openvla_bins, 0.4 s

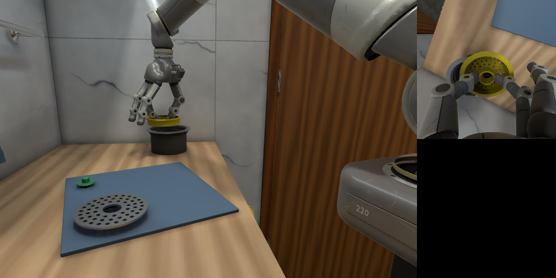R -146 -78 869, -4 96 26, -78 14 -61, 30, tips 0 -27 176, 30 94 176, 0 26 178, -30 95 176. Base. Camera 262, 0 -97 -23

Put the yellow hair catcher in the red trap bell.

131 133 175 128 128 128 25 128 128 128 128 128 128 128 128 128 128 128 128 128 128 128
